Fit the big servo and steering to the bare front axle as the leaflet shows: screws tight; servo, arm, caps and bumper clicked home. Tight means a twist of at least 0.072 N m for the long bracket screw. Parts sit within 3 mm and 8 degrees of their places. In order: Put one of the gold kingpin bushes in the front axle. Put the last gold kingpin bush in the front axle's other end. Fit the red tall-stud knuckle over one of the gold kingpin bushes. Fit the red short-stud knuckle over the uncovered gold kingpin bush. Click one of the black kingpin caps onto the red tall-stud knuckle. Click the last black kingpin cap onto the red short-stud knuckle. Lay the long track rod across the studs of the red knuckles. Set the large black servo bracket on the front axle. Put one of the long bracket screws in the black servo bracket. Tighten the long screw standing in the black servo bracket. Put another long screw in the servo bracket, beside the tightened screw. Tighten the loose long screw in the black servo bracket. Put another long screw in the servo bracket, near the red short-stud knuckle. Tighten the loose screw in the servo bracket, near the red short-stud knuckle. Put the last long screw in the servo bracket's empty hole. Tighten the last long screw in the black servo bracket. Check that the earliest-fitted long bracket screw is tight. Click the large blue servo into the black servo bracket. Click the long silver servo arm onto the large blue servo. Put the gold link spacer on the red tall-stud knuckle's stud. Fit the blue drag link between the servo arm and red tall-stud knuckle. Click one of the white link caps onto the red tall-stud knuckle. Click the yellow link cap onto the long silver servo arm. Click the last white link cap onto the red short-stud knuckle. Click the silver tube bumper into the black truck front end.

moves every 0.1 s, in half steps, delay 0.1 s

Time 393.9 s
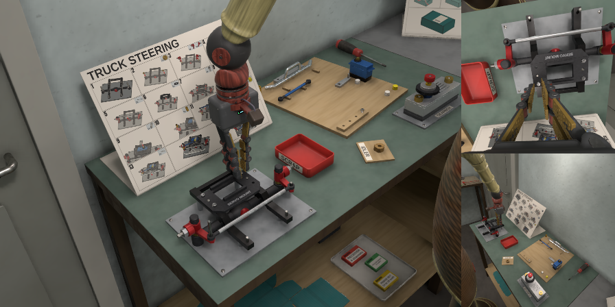C537 R491665456500600500416500445015e548511434

R503496497
hold
hold
hold
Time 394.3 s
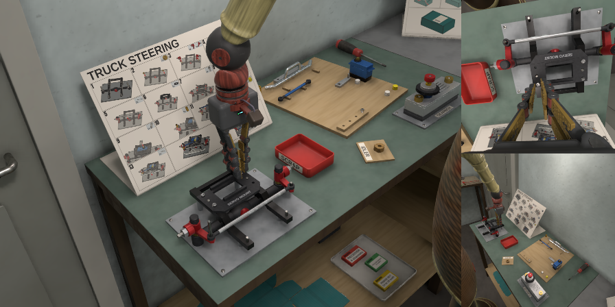C537 R491665455500600500416500445013e548510434

R503484501
R504468501
R510444505
R521428512500498500508
R541426531
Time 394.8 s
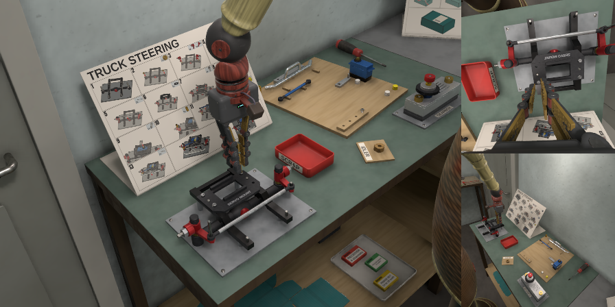C537 R491660456500600500416500445013e551506433

R561440548500496500500
R578464561498494501500
R584480566500494500500
R589492568499494498500
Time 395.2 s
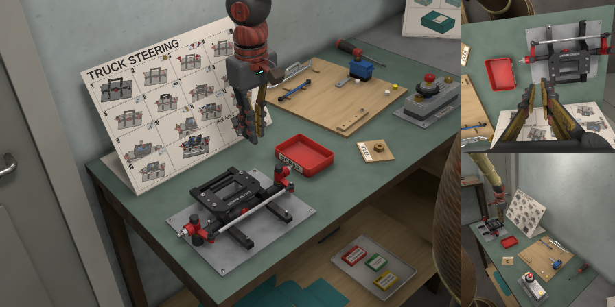C537 R502648465499600500418499443013e562496436

R586494567501494497500
R588498567502494499500
R588498567502494499500
R591498568500494500500
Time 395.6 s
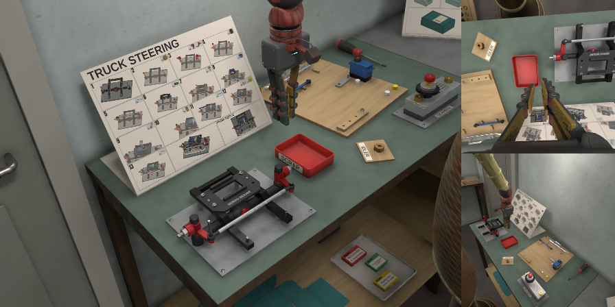C537 R521647479499600500421499439019e572493444

R589496568502494499500
R589498568501494497500
R587496569501494497500
R587496569502494499500
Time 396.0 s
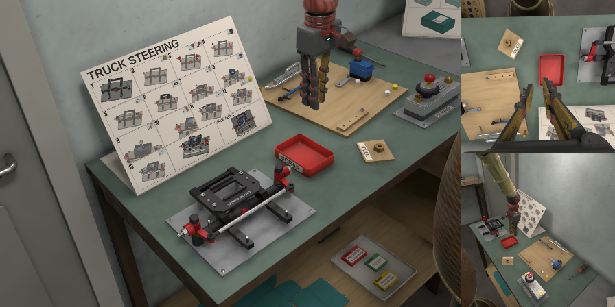C537 R539647494499600500423499436021e581491452

R587498569502494499500
R589502568502494499500
R587506569502494499500
R582514566502494499500
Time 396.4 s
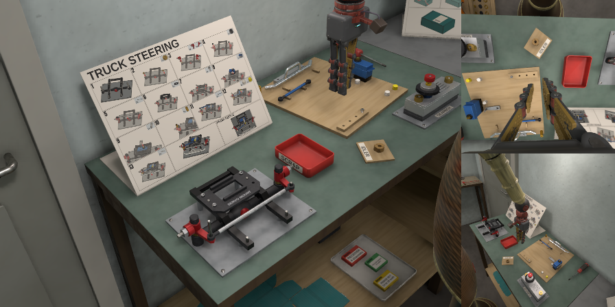C537 R558648508499600499426499432021e591491459

R571522559501496497500
R553532542501496497500
R534538527
R518536511
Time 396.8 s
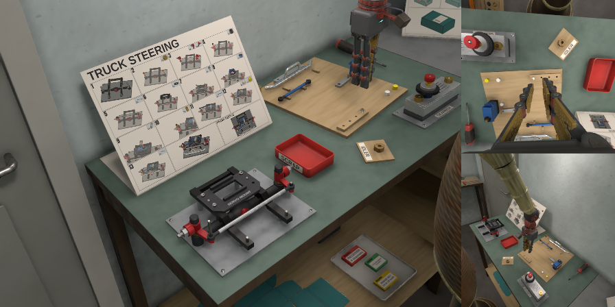C537 R573652520499600499429499430021e598496468

R505526503
R499514498
R501506497
R501502497
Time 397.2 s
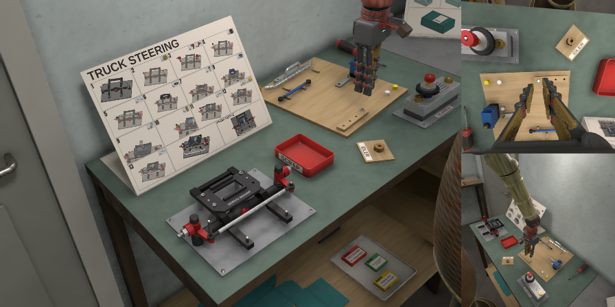C537 R575659522500600500429500430021e597500472

R501500497
R501500497
hold
hold
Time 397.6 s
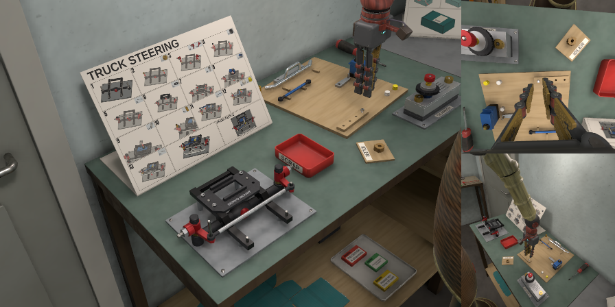C537 R575660522500600500429500430021e597501473

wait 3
R499498498
hold
hold
R501496497
hold
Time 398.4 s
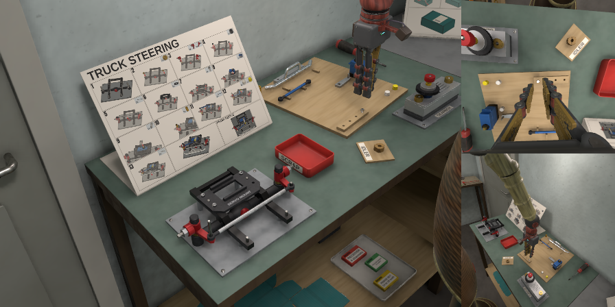C537 R574660522500600500429500430021e597501473

hold
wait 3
R502510499
R503526497
R503544497
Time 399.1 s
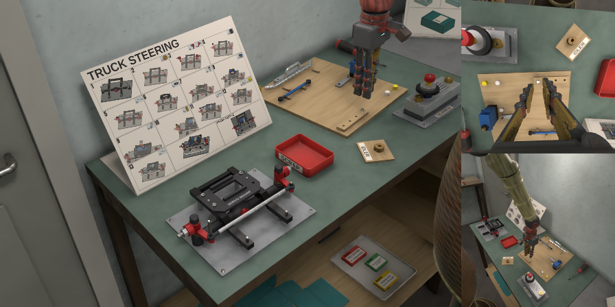C537 R574662522500600500429500430021e597501473

R502550499
R504546499
R503532497
R501516497
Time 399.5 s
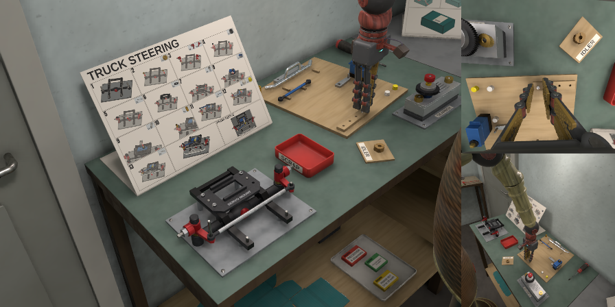C537 R575672522500600500429500430021e595509478

R501508497
R502502499
R502500499
hold
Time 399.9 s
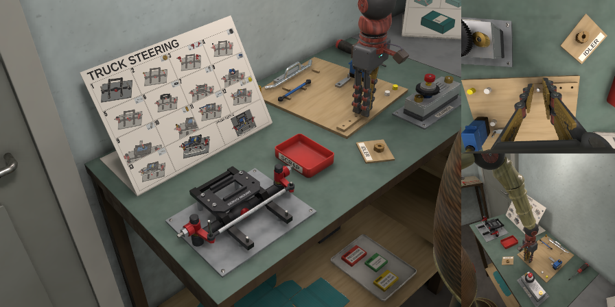C537 R575674522500600500429500430021e594511479

R501498497500500500487
hold
hold
hold
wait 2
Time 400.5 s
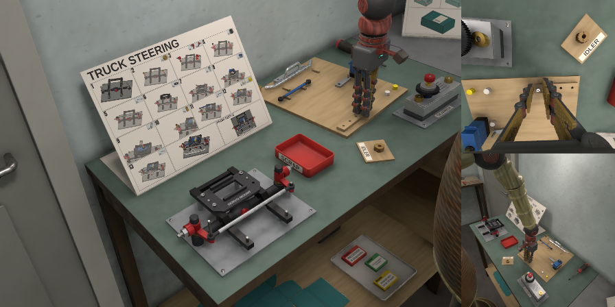C537 R575674522500600500429500430019e594511479

hold
hold
R502496499500500500497
hold
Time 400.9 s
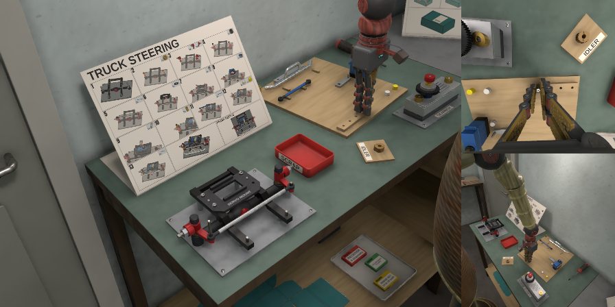C537 R575674522500600500429500430008e594511479

hold
hold
R499484498
R499466498
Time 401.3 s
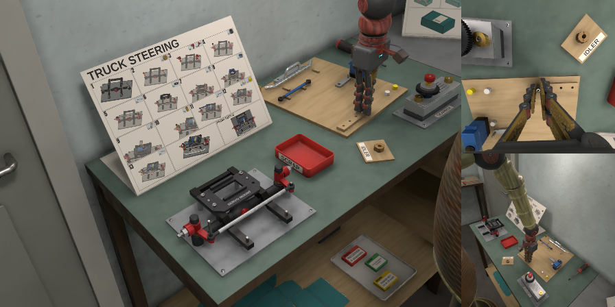C537 R575674522500600500429500430008e594511479

R502436499
R501414497
R498400494500498500500
R489402487500492500500
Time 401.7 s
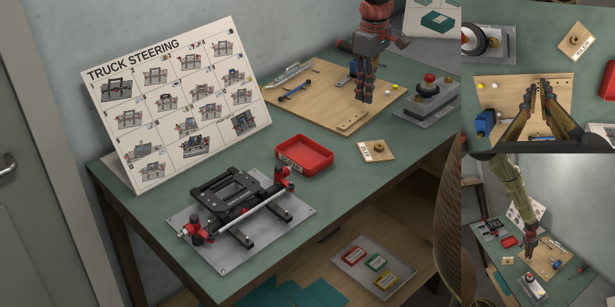C537 R575663522500600500429500430008e596502474

R478418478500482500500
R468442466497474499500
R460466458497468499500
R451484452500464500500
